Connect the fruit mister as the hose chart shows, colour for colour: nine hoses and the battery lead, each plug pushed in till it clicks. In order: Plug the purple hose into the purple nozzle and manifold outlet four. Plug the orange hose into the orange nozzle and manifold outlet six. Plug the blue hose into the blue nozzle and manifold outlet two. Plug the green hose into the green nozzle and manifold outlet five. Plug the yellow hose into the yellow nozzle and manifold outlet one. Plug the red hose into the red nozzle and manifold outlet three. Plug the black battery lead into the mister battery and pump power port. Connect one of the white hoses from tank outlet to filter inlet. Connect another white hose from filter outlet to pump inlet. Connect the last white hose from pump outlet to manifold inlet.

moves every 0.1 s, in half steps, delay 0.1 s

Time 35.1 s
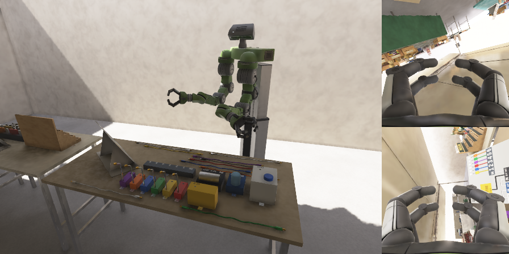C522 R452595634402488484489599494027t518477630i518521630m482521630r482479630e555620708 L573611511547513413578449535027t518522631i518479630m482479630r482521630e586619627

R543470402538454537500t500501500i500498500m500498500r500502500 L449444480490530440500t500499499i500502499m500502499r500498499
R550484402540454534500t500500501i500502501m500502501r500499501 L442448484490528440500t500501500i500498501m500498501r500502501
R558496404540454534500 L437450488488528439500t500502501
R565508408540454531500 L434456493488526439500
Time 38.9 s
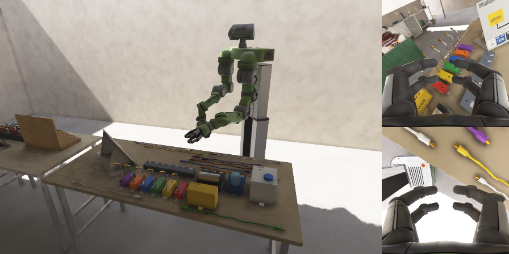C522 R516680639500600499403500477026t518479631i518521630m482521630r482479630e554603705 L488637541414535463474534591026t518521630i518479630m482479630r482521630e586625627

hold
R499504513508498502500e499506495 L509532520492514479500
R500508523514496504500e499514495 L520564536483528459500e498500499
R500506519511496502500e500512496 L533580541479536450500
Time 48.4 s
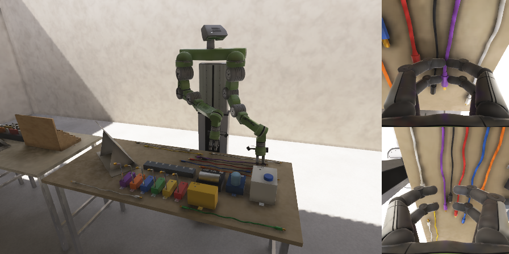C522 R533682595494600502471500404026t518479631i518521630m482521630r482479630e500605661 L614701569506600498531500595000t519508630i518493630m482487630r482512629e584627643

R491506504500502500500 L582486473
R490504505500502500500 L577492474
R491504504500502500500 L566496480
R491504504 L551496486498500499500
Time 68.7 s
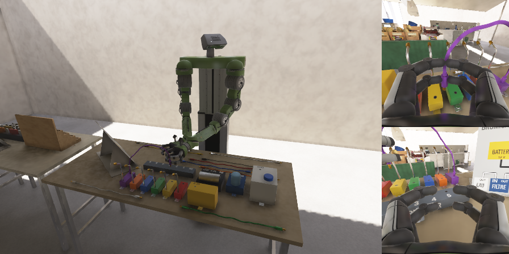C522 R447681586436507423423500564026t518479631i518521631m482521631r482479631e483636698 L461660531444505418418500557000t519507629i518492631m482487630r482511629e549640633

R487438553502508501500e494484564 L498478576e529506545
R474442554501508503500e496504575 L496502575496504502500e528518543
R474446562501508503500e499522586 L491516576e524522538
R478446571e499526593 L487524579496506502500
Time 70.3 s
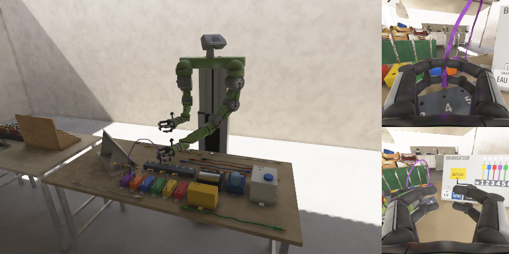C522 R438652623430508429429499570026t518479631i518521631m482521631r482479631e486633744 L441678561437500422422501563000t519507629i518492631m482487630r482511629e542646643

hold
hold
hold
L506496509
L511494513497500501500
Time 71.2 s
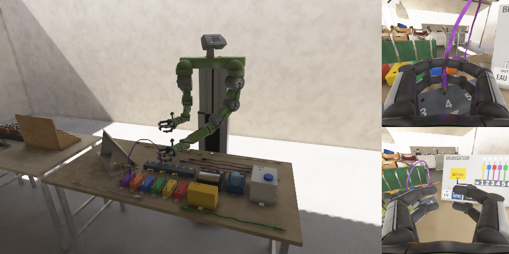C522 R438652623430508429429499570026t518479631i518521631m482521631r482479631e486633744 L442678563437500422422501563000t519507629i518492631m482487630r482511629e543646644

hold
L502500501
L503510499503500499500
L501522498507500497500
L501522498
L500516500
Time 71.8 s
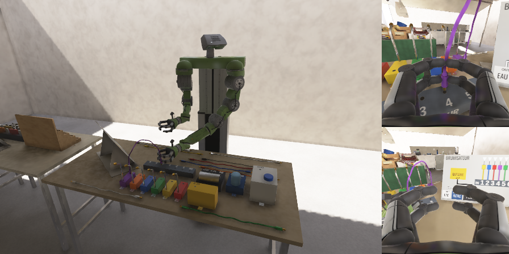C522 R438652623430508429429499570026t518479631i518521631m482521631r482479631e486633744 L442681563437502422422500563000t519507629i518492631m482487630r482511629e542646643

L502512501
L502512501
L503516502
L503518502
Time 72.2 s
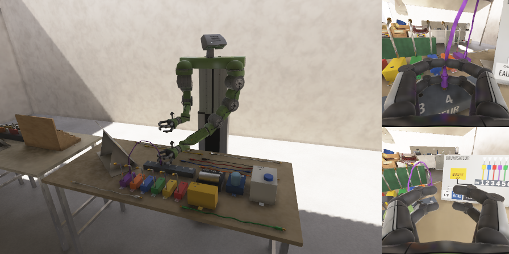C522 R438652624430508429429499570026t518479631i518521631m482521631r482479631e486633744 L441683562437502422422500563000t519507629i518492631m482487630r482511629e541646642

L503522502
L503520502
L503524502
L503526502
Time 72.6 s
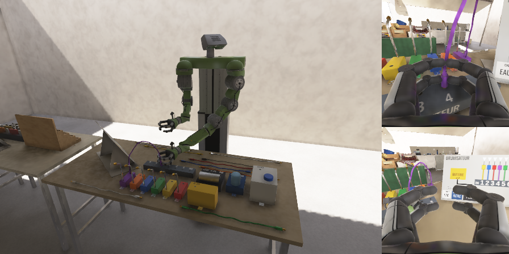C522 R438652624430508429429499570026t518479631i518521631m482521631r482479631e486633744 L441685562437502422422500563000t519507629i518492631m482487630r482511629e540646642

L505526503
L505528503
L503528502
L503522502
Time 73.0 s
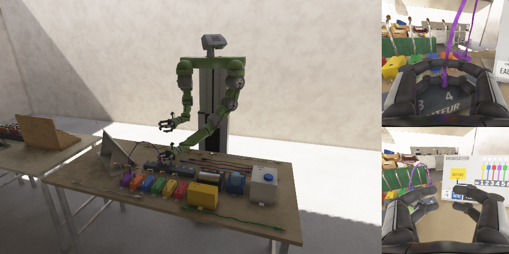C522 R438652624430508429429499570026t518479631i518521631m482521631r482479631e486633744 L441686563437502422422500563000t519507629i518492631m482487629r482511629e539646641

hold
L504522500504500498500
hold
hold
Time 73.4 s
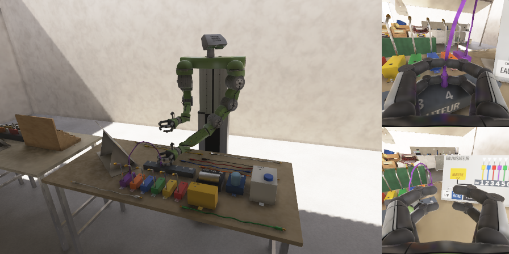C522 R438651624430508429429499570026t518479631i518521631m482521631r482479631e486633744 L441686563437502422422500563000t519507629i518492631m482487630r482511629e539646641

hold
L503518502t500483487
L503512502t500489492i500521484m500521487r500481487
L503512502501502498500t500500498i500505494m500508496r500494496
L505510503t500509501i500493499m500498501r500504501
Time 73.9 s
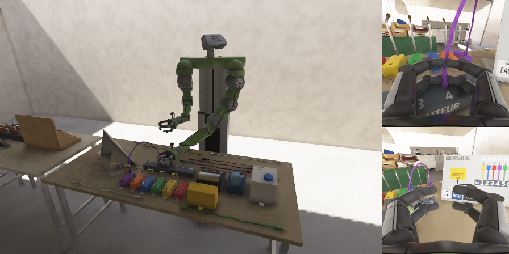C522 R438652624430508429429499570026t518479631i518521631m482521631r482479631e486633744 L441686563437503422422500563000t519507629i518492631m482487630r482511629e540646642

L516504517t500509502i500491499m500496501r500506501
L530496532t500509502i500491499m500496501r500506501
L543478545t500503501i500495501r500504501
R504498500 L560474548500500500500t500501500
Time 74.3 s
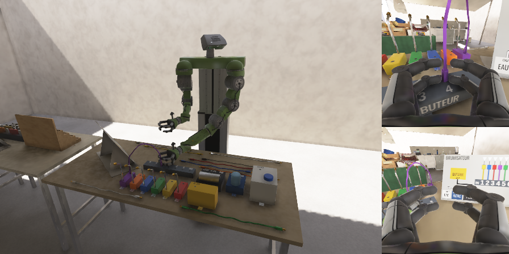C522 R438652623430508429429499570026t518479631i518521631m482521631r482479631e486633744 L445686567437504423423500563018t519517631i518484630m482484631r482517630e548649647

R511498497 L587486527498506492500t500504500i500496500m500496500r500504500
R519498488 L610500499497514482500t500504500m500496500
R531498472e438530474 L627510476497520475500i500497500e568504523
R548498456 L629514466496522467500
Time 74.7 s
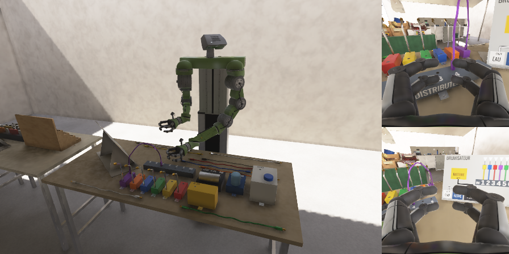C522 R440652622430508429429499570026t518479631i518521631m482521631r482479631e480636741 L464684571432509427427507568025t519521631i518480630m482480631r482520631e569649655

R567498440 L630520464502522454500e573514549
R581500432500498500500 L626518467507520446500
R583500433493488503500 L611512472511524443500
R579502440486474508500 L609516475516522439500
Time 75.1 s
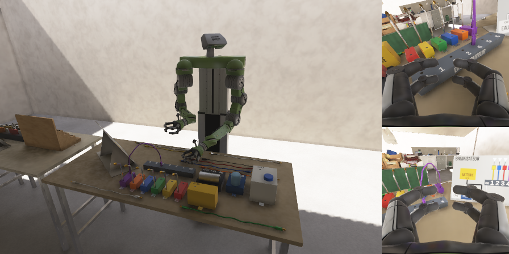C522 R452651611431507428428499570026t518479631i518521631m482521631r482479631e469642728 L486688565428530437442524578026t519521631i518479631m482479631r482521631e578650662

R569502448480458514500 L602514478519524441500
R563504454480446518500 L598516482522526441500
R564510457489438519500 L591514485523528444500
R565514458500436519500 L588514486523528444500
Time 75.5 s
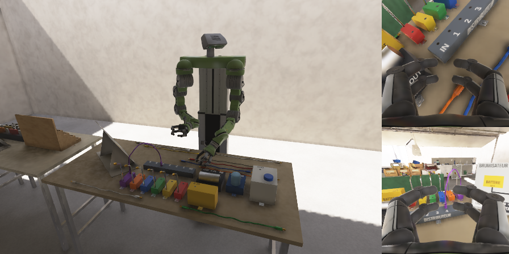C522 R470651598456490411411498545026t518479631i518521631m482521631r482479631e471646726 L511693561441569458473532591026t519521631i518479631m482479631r482521631e576643657

R565518462517436515500 L585514486523530444500
R562520467529442510500 L582512489522532445500
R551514477531452507500 L571506492519528453500
R542504486526464504500 L555500494515522464500
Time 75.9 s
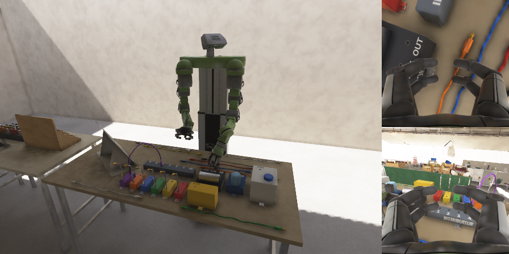C522 R484655589496499400401486504026t518479631i518521631m482521631r482479631e481643728 L530697559466592480503522597026t519521631i518479631m482479631r482521631e573638644

R534502490524470503500e526452481 L545498495512520470500e492490474
R532506489528470503500 L551496493511522467500
R537516485539464505500e521494459 L572490490514526457500e487472452
R545518480547458508500e513516440 L595480483514526454500
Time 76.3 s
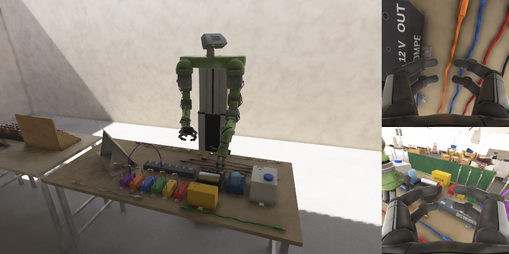C522 R491656587514515402403484483026t518479631i518521631m482521631r482479631e485635724 L541697558483598490519513597026t519521631i518479631m482479631r482521631e571636638

R543520479552458511500e502528417 L610468478511518467500
R540518480553458516500e492522397 L616462470506508483500
R539518482553458521500 L621466463
R539518482552458522500 L624472458499500497500
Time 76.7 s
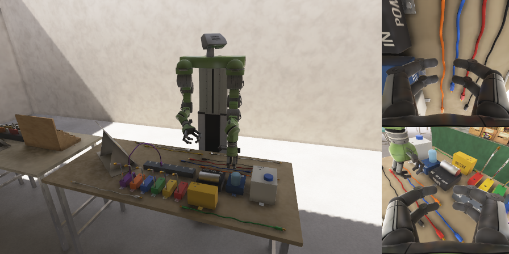C522 R501661582538547420413488451026t518479631i518521631m482521631r482479631e485640709 L563692554506600499533499594026t519521631i518479631m482479631r482521631e573631631

R539520482550460526500 L623478456
R538522481548460529500 L622482453
R531528479545462534500 L621484452
R526534476540464538500 L615488453
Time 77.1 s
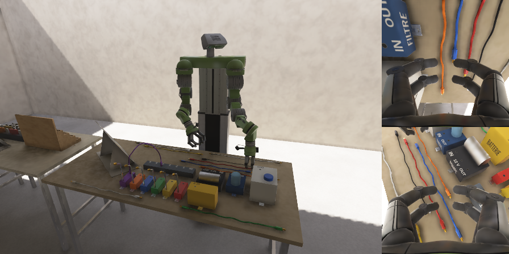C522 R510668579544580459436497424026t518479631i518521631m482521631r482479631e483634676 L592687543506600499533499594026t519521631i518479631m482479631r482521631e583627619

R518540474537466543500 L607488455
R511542474535468547500 L594490461
R505544473531472549500 L575492469
R499544474524476550500 L557492476
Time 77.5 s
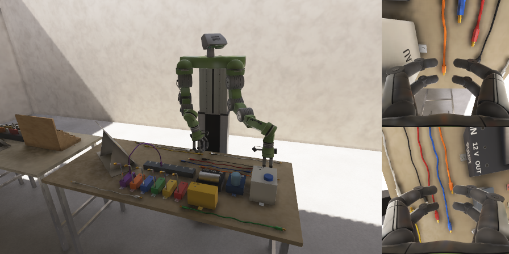C522 R513677573522597491456501410026t518479631i518521631m482521631r482479631e490625653 L614685535506600500533498594026t519521631i518479631m482479631r482521631e592623609

R495538478516482543500 L542492481
R495528485508488533500 L529494487
R497514493501494517500 L515496498
R497504501
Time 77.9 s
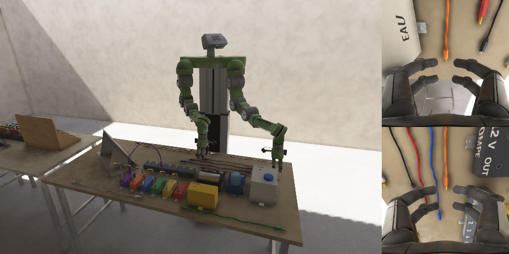C522 R512684569494600503467501406026t518479631i518521631m482521631r482479631e496622642 L623685531506600499533499594026t519521631i518479631m482479631r482521631e595620605

hold
hold
R499500502500500500500 L497498501
hold
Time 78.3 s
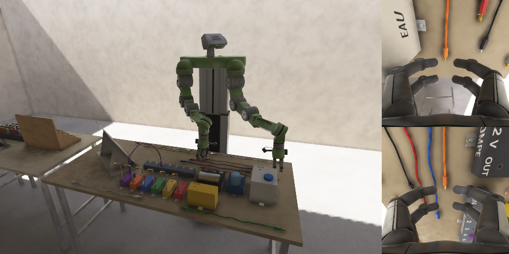C522 R512685569494600502467500406026t518479631i518521631m482521631r482479631e496623643 L623684531507600499533499594026t519521631i518479631m482479631r482521631e595620606

R504512500 L493512503
R512530500 L486528508
R517548499 L477546512
R521562496 L473560514497500501500
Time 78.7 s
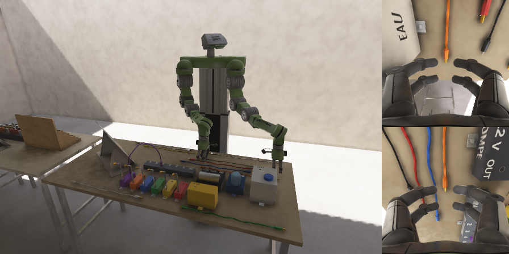C522 R514689569494600503467501406026t518479631i518521631m482521631r482479631e497624641 L621688531507600499533499594026t519521631i518479631m482479631r482521631e594623606

R519564495 L476566513
R515560498t500503500i500499500m500499500r500502500e510522487 L480560509t500497500i500501500m500501500r500499500e494516506
R510548499t500507500i500495500m500495500r500506500e507520492 L487546506t500493500i500505500m500505500r500495500
R504534500 L491532506
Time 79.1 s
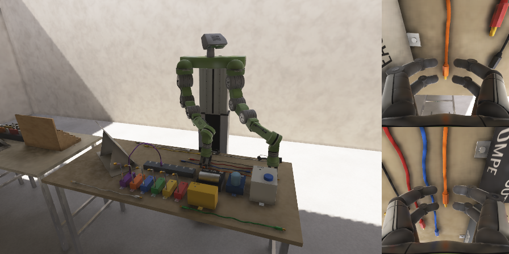C522 R517701567494600503467501406025t518479631i518521631m482521631r482479631e499627639 L617700533506600498533500594025t519521631i518479631m482479631r482521631e593627608

R501516503i500495500m500495500r500506500 L495516504i500505500m500505500r500495500
R498506503t500502500i500495500m500495500r500506500 Lt500498500i500505500m500505500r500495500
Rt500502500i500495500m500495500r500506500 Lt500498500i500505500m500505500r500495500
Rt500502500i500495500m500497499r500501499 Lt500498500i500505500m500505500r500495500
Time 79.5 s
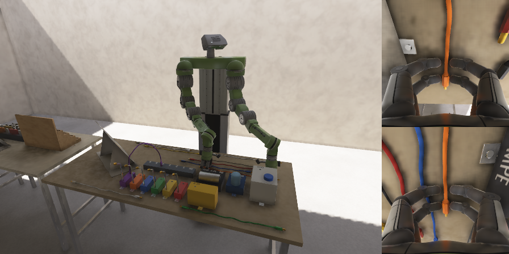C522 R518705567494600502467500406013t518485631i518514630m482515631r482487631e499628639 L616705533506600498533500594012t519514631i518486631m482486631r482515631e592628608

Rt500503500i500495500m500500499r500500499 Lt500497500i500505500m500500499r500500499
Rt500504500i500495500 L499500502t500496500i500505500m500500499r500500499
Ri500495500 Lt500496500i500505500
Rt500504501i500495501 Lt500496500i500505500
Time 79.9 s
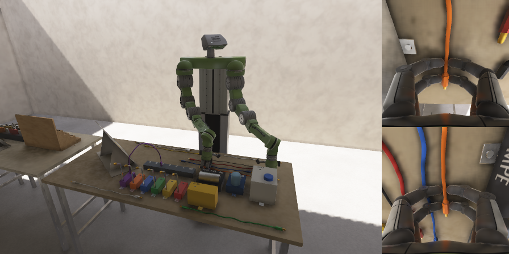C522 R518705567494600502467500406005t518488630i518509630m482515631r482486631e499628638 L616705533506600498533500594004t519511631i518491631m482486631r482514631e592628608

R498504503t500504500i500495500 Lt500496499i500506499
Rt500499500i500495500 Lt500499498i500503498m500502499r500498499
Rt500504497i500492495m500492496r500508496 Lt500491493i500514490m500514492r500486492
Rt500512492i500482487m500481489r500519488 Lt500484488i500524481m500524484r500476484
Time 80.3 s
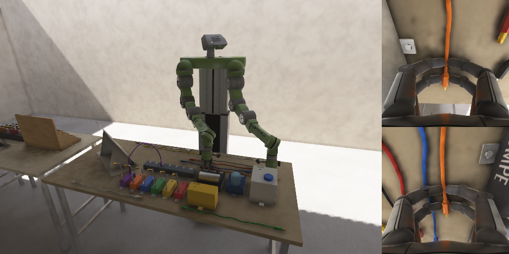C522 R518705567494600502467500406003t518488631i518507631m482515631r482486631e499628638 L616705533506600498533500594002t519510631i518492631m482486630r482514630e592628608

Rt500519487i500475478m500473481r500527480 Lt500481485i500528476m500527479r500473479
Rt500519487i500474478m500474481r500527479 Lt500481486i500527477m500527480r500474480
Rr500527480 Li500527478r500474481
L496496502t499482487
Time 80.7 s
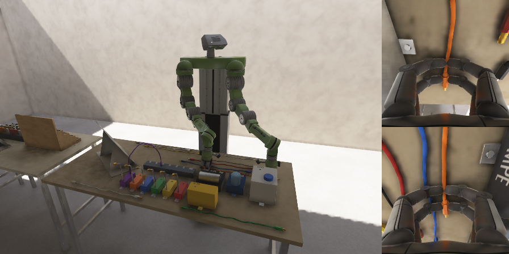C522 R518705567494600502467500406000t519490629i518506629m482512629r482488629e499628638 L616705533506600498533500594000t519509630i518494630m482488629r482512629e592629608

hold
hold
R498500503 L498494503
R502486501 L495480504
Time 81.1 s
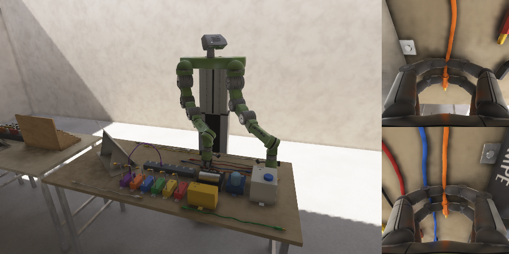C522 R518705567494600503467500405000t519490629i518506629m482512629r482488629e499628638 L615705533506600498533500594000t518509630i518494630m482488629r482512629e592629609

R504468500 L490462508e495502509
R510444499499500502500 L490442517498500499500e493508524
R512428500497500505500 L494430529492498498500
R514418499490502520500e523480505 L498426546478496489500
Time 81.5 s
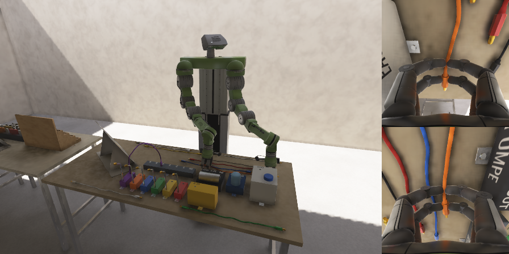C522 R519700567494600502467500406000t519490629i518506630m482512629r482488629e500626639 L614698535507600497533501594000t518509630i518494630m482488629r482512629e591630612

R515418502483504536500 L501430559465496484500
R516420500479504541500 L504436563462496482500
R515430502481504540500i500473478 L506444560464496483500
R512456500485504533500 L506456548472496485500
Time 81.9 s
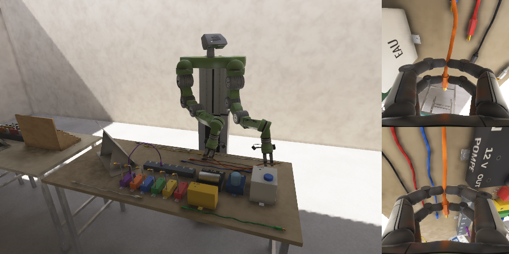C522 R522681566471595491467481407000t519491629i518506630m482512629r482488629e508621642 L615682546518595473532520593000t518509630i518494630m482488629r482512629e584638639

R507482500490504524500 L506466536480496490500
R503496499494502513500 L502480520490498494500
hold
hold
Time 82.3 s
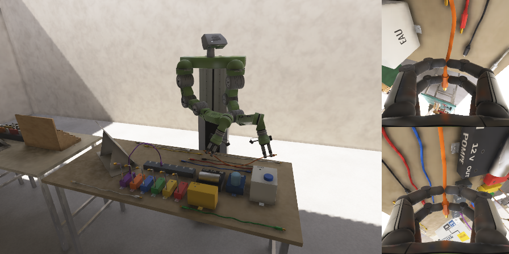C522 R524677565457589485469470410000t519491629i518506630m482512629r482488629e512620642 L616676552524589462532530590000t518509629i518494630m482488629r482512629e581639648

hold
L500498504
hold
R498498503
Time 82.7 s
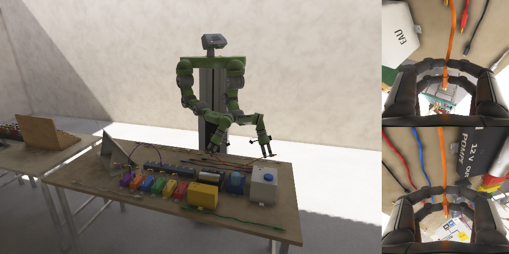C522 R523677565457589485469470410000t519491629i518506630m482512629r482488629e512620642 L616676552525589462532529590000t518509629i518494630m482488629r482512629e581639648

R495498504 L501500503
hold
hold
hold
